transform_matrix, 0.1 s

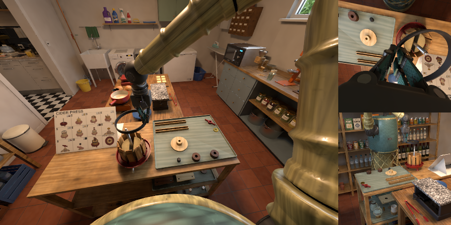R 568 47 351, 1 -2 -100, 12 99 -2, 7. Base. Head -8 40. Camera 134 -12 739, 76 -11 -64, -14 -99 0
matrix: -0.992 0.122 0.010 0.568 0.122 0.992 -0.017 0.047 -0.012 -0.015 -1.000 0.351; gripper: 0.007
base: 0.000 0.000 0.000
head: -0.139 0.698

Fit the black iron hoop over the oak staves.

matrix: -0.993 0.122 0.003 0.564 0.122 0.993 0.002 0.083 -0.003 0.003 -1.000 0.318; gripper: 0.000
head: -0.137 0.698
